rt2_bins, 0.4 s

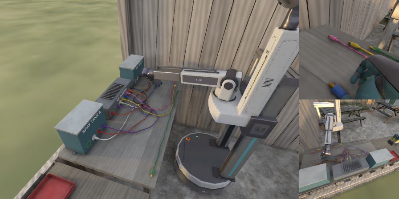R 610 -296 26, 10 -40 -91, -99 -9 -7, 10, tips 17 27 104, 17 68 105, 6 36 86, -8 31 78, -18 32 70. Base. Camera 410 1046 902, 15 -77 -62, -98 -21 2

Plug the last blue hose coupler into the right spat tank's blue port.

0 128 121 109 128 128 128 228 128 128 128 128 128 128 128 128 128 128 128 128 128 128 128 128 128 128
